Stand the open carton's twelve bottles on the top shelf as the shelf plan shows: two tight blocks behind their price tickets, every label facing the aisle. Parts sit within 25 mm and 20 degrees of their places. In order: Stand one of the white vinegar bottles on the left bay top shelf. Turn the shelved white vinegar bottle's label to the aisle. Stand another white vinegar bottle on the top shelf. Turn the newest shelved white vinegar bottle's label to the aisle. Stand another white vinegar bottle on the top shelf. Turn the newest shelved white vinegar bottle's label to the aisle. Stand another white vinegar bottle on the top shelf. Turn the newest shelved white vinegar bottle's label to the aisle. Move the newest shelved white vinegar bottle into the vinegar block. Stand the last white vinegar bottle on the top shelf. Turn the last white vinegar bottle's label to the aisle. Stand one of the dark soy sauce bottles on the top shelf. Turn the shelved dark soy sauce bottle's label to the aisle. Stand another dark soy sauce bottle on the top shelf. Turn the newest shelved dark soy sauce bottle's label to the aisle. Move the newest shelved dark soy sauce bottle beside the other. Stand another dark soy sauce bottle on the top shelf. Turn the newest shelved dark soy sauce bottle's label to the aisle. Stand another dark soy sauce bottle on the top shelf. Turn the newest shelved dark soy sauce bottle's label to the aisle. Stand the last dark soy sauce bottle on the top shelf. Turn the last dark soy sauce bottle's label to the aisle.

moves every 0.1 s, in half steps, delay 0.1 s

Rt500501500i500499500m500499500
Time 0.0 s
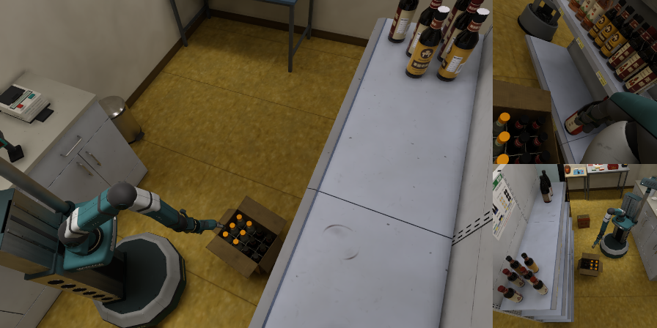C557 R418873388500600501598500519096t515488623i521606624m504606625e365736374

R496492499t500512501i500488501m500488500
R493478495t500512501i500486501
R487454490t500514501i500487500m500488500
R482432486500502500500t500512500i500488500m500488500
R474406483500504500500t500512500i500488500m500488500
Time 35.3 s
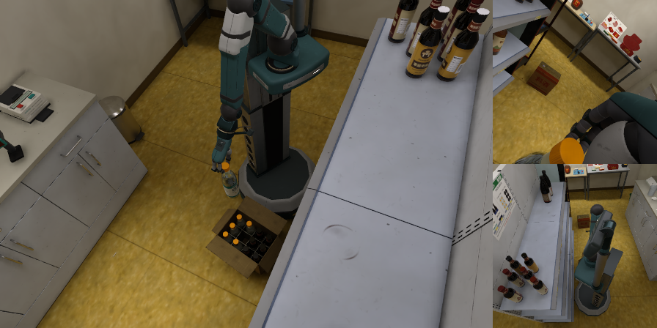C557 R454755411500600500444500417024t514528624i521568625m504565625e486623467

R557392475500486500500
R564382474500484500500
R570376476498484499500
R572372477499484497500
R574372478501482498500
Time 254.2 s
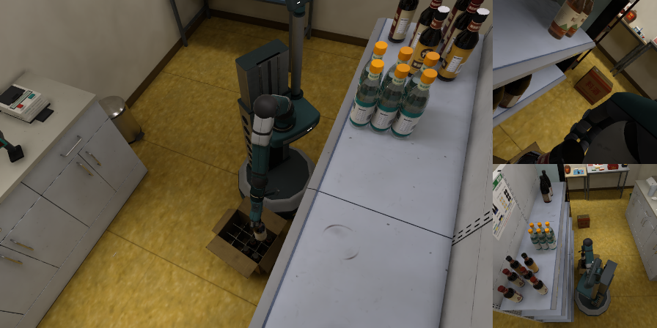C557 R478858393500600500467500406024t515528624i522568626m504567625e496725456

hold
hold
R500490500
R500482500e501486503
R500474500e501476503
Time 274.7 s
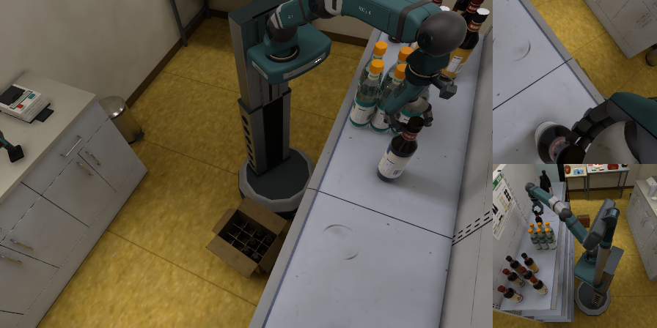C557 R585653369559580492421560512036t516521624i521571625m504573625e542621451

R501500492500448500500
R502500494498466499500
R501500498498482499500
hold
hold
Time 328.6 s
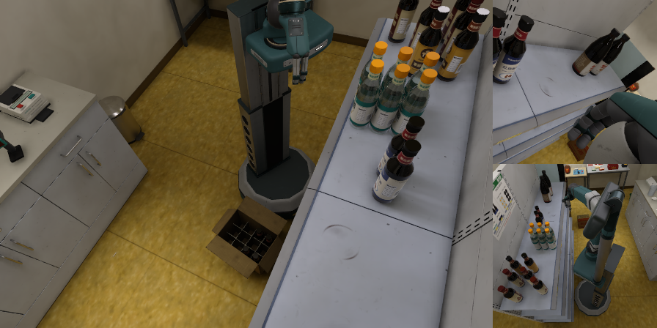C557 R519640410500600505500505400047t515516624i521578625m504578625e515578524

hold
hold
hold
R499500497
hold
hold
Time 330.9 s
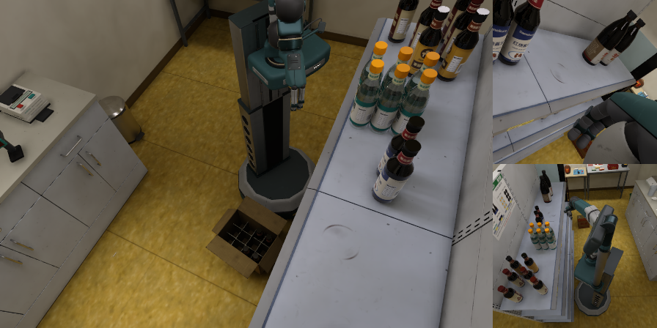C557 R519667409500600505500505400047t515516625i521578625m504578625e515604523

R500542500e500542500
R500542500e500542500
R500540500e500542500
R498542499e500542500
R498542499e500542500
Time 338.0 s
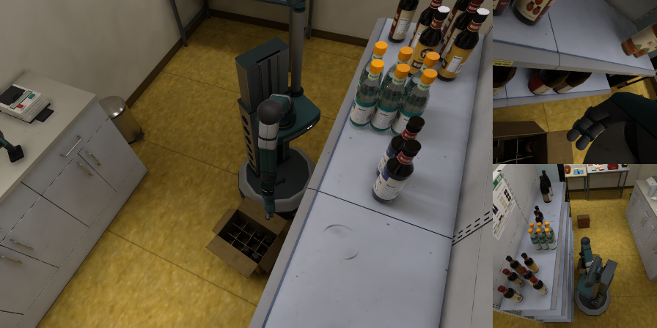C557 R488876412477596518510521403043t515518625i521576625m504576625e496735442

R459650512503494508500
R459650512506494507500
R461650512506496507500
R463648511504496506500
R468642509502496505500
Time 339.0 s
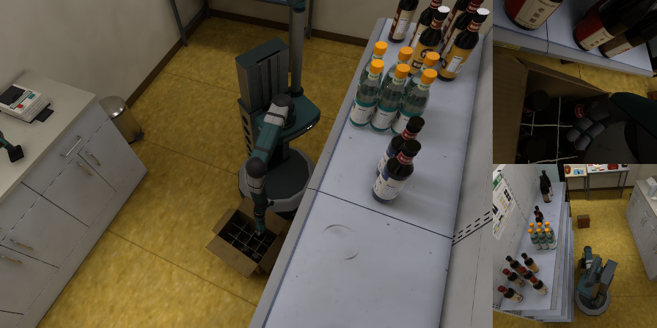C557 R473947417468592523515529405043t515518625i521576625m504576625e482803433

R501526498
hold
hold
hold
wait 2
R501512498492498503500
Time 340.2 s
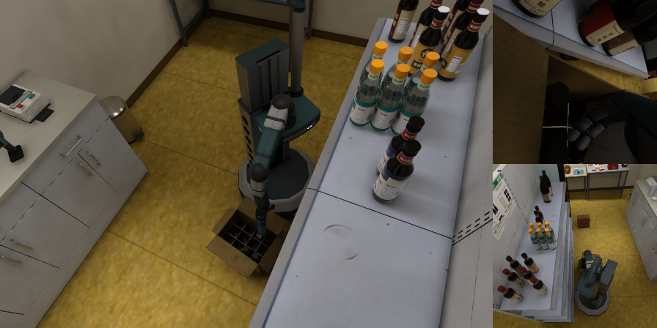C557 R473960416464592514514520403043t515518625i521576625m504576625e484817437

R500514500
hold
hold
hold
Rt500513500i500488500m500488500
hold
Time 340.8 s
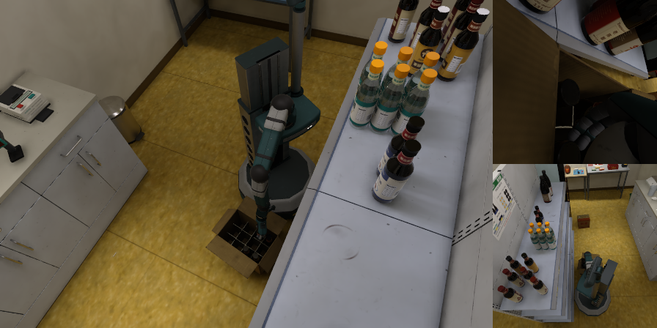C557 R473963416464592514514520403042t515518625i521575625m504575625e485819438

Rt500509500i500488500m500488500
Rt501505498i500497498m500502499
Rt502518494i499490496m500500498
Rt503530489i499483494m500497497
R502500501t503530489i499480493m500494497
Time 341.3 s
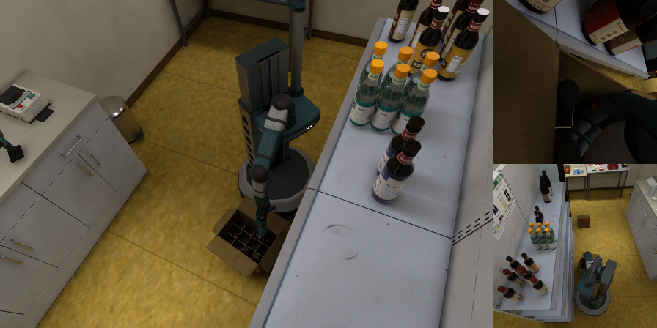C557 R473963416464592514514520403027t515525624i521569625m504566624e485819438

R503500503t504529489i499476492m500493498
R502500505m500495499
R500500504
R500498504
hold
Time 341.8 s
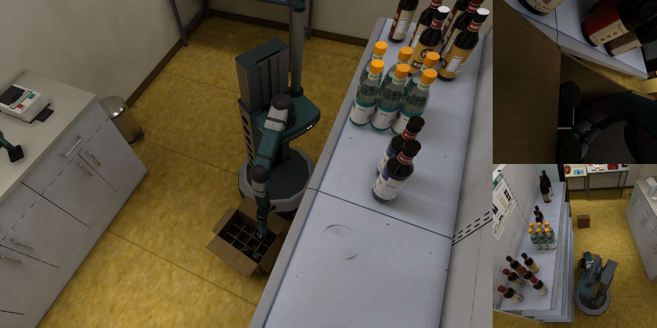C557 R474962417464592513514519403022t515528624i521569625m504561623e485819438

R497488501
R497474501
R497448501
R497420501
R498394499t502527490i499474491
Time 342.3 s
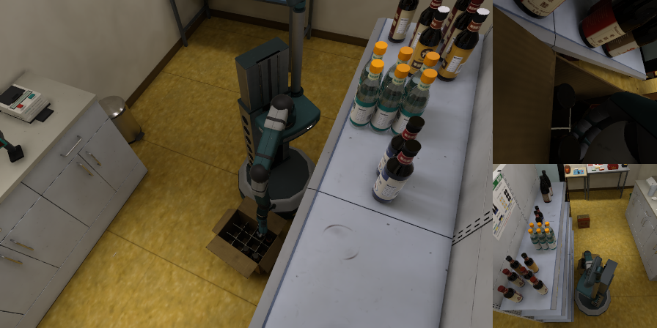C557 R474956417464592513515520403021t516529623i522570626m504561623e484809434

R498382499
R498380499
R497382501
R497384501
R497384501
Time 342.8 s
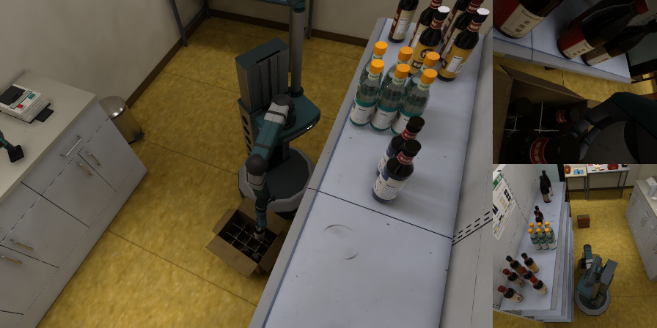C557 R474926417464592513515519403021t515529624i523570626m504561623e482780431

R497384501
R497384503
R496386500
R494386498
R492384488
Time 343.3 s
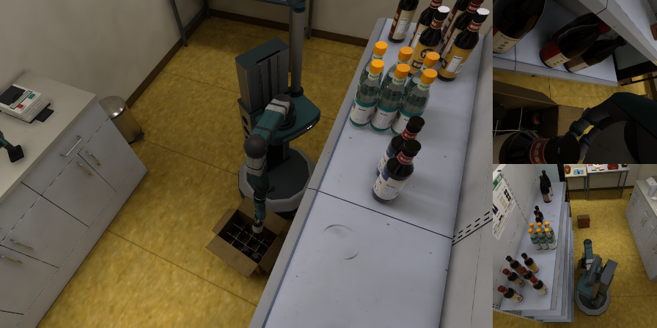C557 R474899417464592513515519403021t515529624i524570626m504561623e484756435

R486380475
R480378460
R476378452
R477392454
R482414465
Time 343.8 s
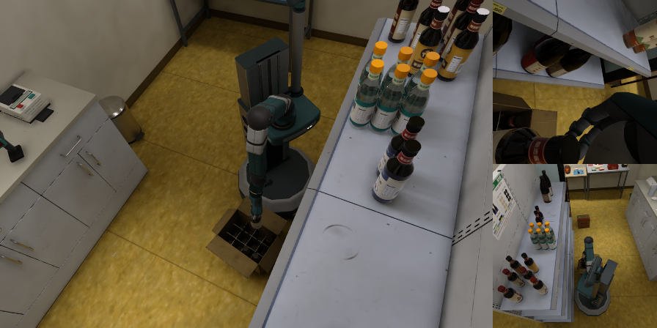C557 R470866408464592513515520403021t515530623i524570626m504561623e491725453

R487444478t504526490i496473490
hold
hold
hold
hold
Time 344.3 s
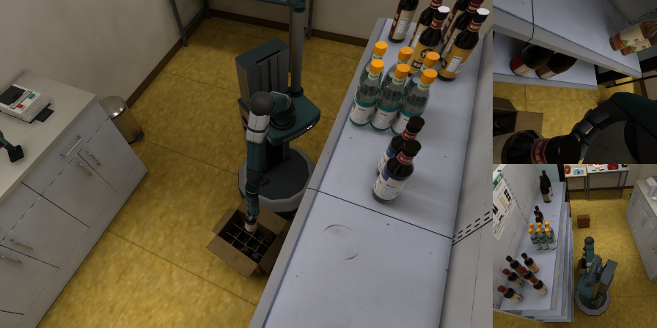C557 R468858404464592514515520403021t516529624i520570626m504560623e493721456

hold
hold
hold
hold
Rt501526490m501498499
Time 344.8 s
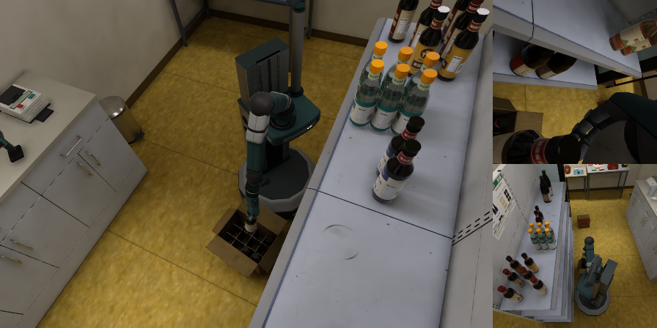C557 R468858404464592514514520403020t517529624i519570626m504560623e493721456

R499492502
R499486502e501488503
R500478500e501480503
R500472500e501474503
R500466500t500526490e501468503
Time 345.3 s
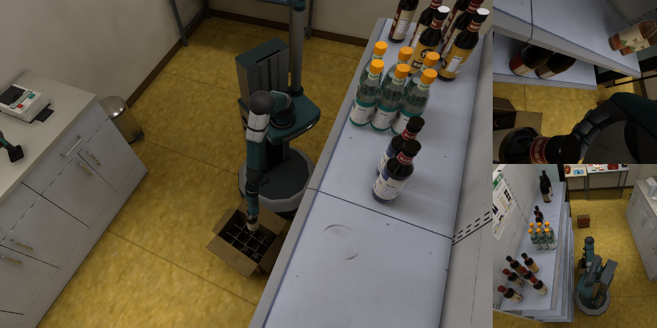C557 R468855405464592514514520403021t516529624i519570626m504560623e493718456

R500458500e501460503
R500452500e502454505
R501446503e503450508
R501442503e504448510
R500448500e502452505
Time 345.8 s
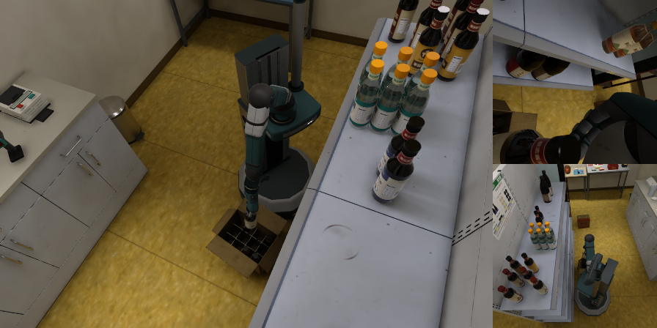C557 R468846405464592514514520403021t516530624i519570626m504560623e493709457

R500452500e501454503
R500450500t500525490e500452504
R499448502e502452505
R499454502e499456502
R500456500e500456500
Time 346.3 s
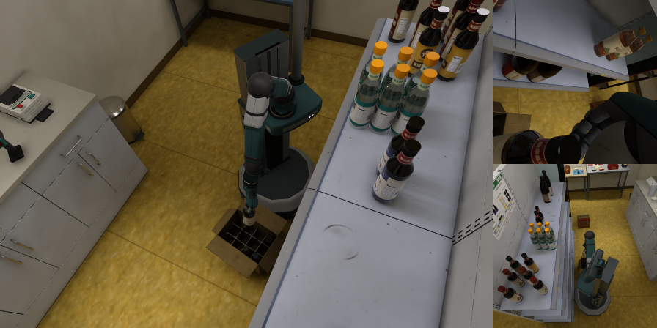C557 R468833405464592514514520403021t515529623i520570626m504560623e493697458

R500452500e501454503
R500452500e501454503
R499450502e500454504
R499452502e501454503
R499450502e500452504
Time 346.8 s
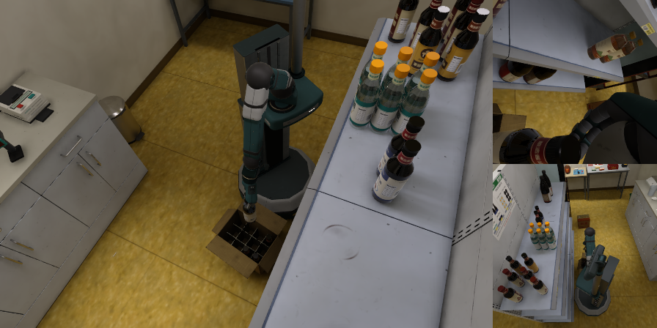C557 R468821405464592514514520403021t515530623i520570626m504561623e493683457

R500452500e501454503
R500452500e501456503
R500452500e502454505
R499454502e501456503
R499452502t500525491e501454503
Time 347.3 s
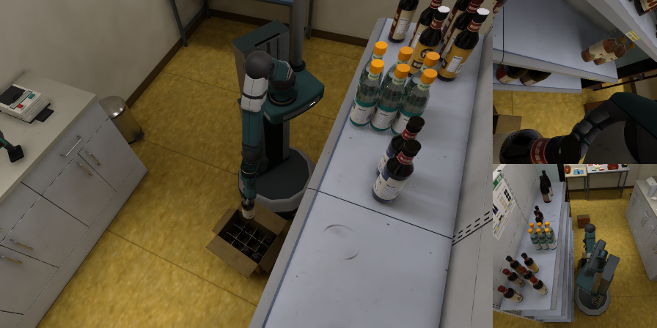C557 R468809404464592514514520403021t515530623i520570626m504561623e493672457

R499450502e500452504
R500450500e500454504
R500454500e501456503
R500456500e499458502
R499454502e501456503
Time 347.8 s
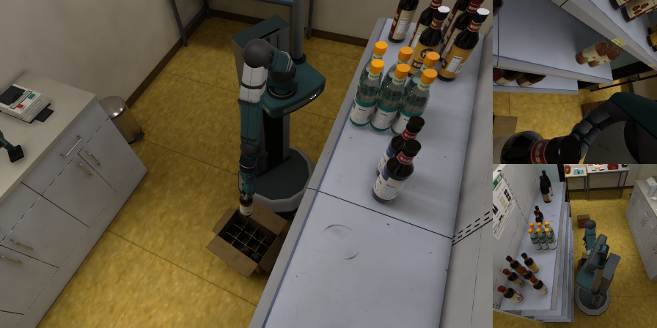C557 R468799404464592514514520403021t514529624i520570625m504561623e493663457

R499450502e502454505
R499452502e501454503
R499452502e501454503
R500452500e501454503
R500452500e500454504
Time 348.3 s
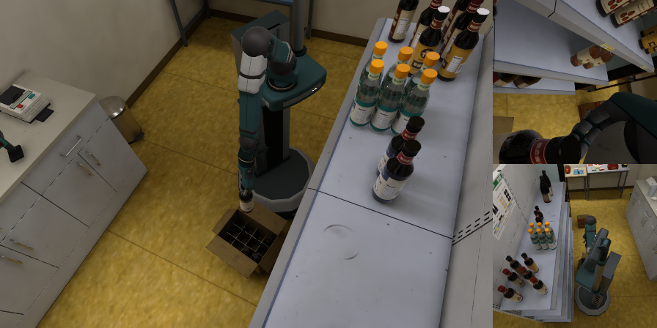C557 R468787405464592514514520403021t513529624i520570625m504561623e493650457

R499452502e500454504
R499452502e501454503
R499450502e501452503
R500450500e501452503
R500452500e501454503
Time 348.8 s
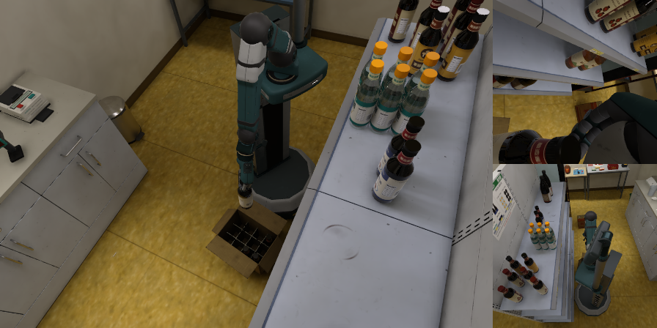C557 R468776405464592514514520403021t513529624i520570625m504561623e493638457

R499456502e500458500
R499462502e497462497
R499470502e499468497
R500476500e500478500
R499484502e500490500
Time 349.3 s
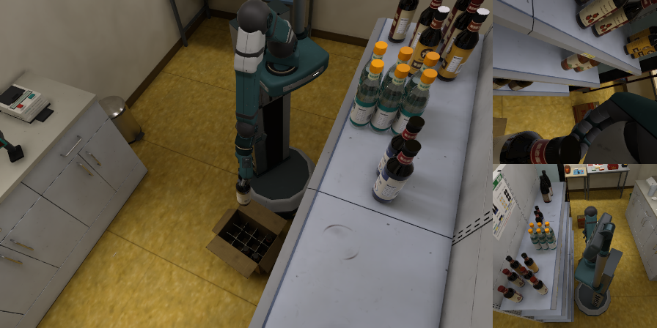C557 R468767405464592514514520403021t513529624i520570625m504561623e492630456

Rt503525491m500496498
hold
hold
hold
hold
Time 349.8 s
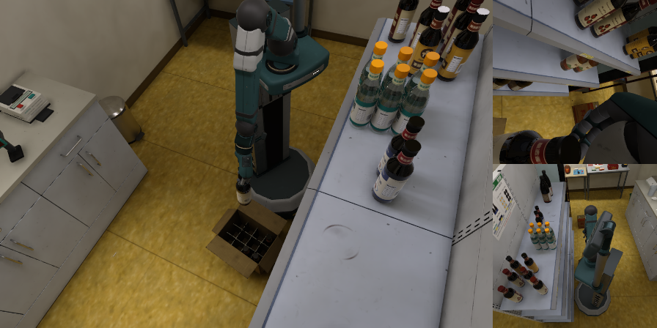C557 R468767405464592514514520403021t514529624i520570625m504560623e492630456

R504484500
R507474499
R512458496500498500500
R517446494500496500500
R523430490500496500500
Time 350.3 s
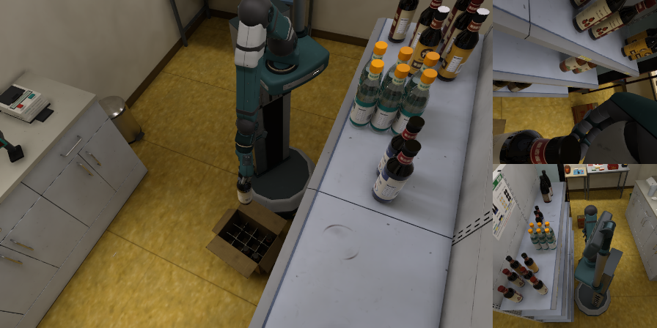C557 R470761404464592513516520403021t514529624i520570625m504560623e496625460

R528418490501496498500
R533402487499496497500
R538388485499494497500
R543376485499494497500
R547370484499492497500
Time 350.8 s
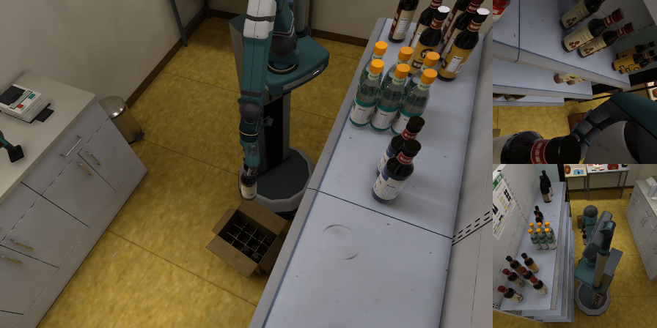C557 R478738400465593511520519404021t514529624i520570625m504560623e505613477

R549366485499492497500
R549364485499492497500
R549366485499492497500
R550366488499492497500
R550366488500494496500
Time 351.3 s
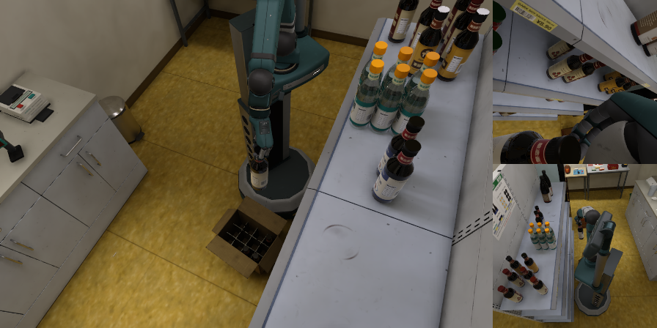C557 R490704396466594507528517405021t514529624i520570625m504560623e513608497

R552364488500494496500
R551364490499492497500
R553366491499492497500
R559374493501490498500
R566386492501488498500
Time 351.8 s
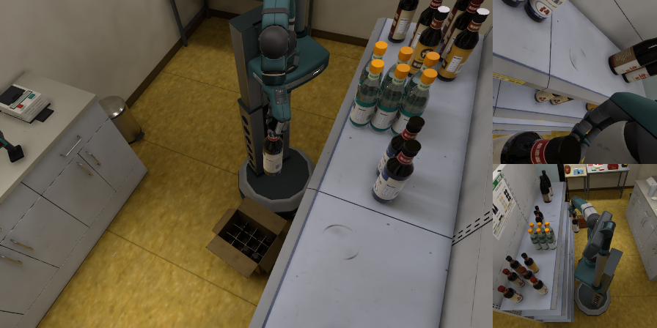C557 R503671394468595503535515407021t514529624i520570625m504560623e515607505

R572400492499488497500
R580414493499486497500
R585430493501484498500
R587444492501482498500
R589462488501482498500
